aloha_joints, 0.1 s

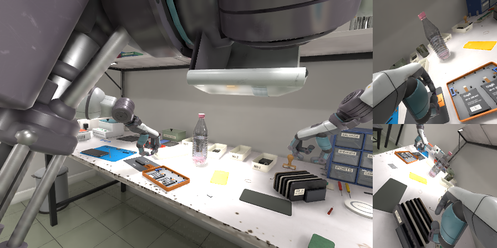R joints -28 122 27 104 -35 24 104, 691 -335 132, 14 -2 -99, 35 94 3, 9, tips 24 37 133, 26 78 135, 9 54 93. L joints 59 80 -57 133 35 -51 55, 550 308 69, 2 -1 -100, -98 21 -3, 1, tips 24 -42 134, 27 -72 135, 9 -55 83. Torso joints 431. Base. Camera -125 -221 362, 88 44 -16, 46 -89 4
[1.034, 1.393, -0.999, 2.318, 0.610, -0.891, 0.952, 0.01, 0.024, -0.042, 0.134, 0.027, -0.072, 0.135, 0.009, -0.055, 0.083, -0.492, 2.129, 0.463, 1.812, -0.602, 0.425, 1.819, 0.07, 0.024, 0.037, 0.133, 0.026, 0.078, 0.135, 0.009, 0.054, 0.093, 0.431, 0.000, 0.000, 0.000]

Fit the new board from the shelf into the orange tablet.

[1.034, 1.393, -0.999, 2.317, 0.611, -0.889, 0.952, 0.00, 0.024, -0.045, 0.132, 0.028, -0.069, 0.134, 0.009, -0.055, 0.083, -0.600, 2.129, 0.583, 1.673, -0.558, 0.488, 1.687, 0.07, 0.024, 0.037, 0.133, 0.026, 0.078, 0.135, 0.009, 0.054, 0.092, 0.431, 0.000, 0.000, 0.000]
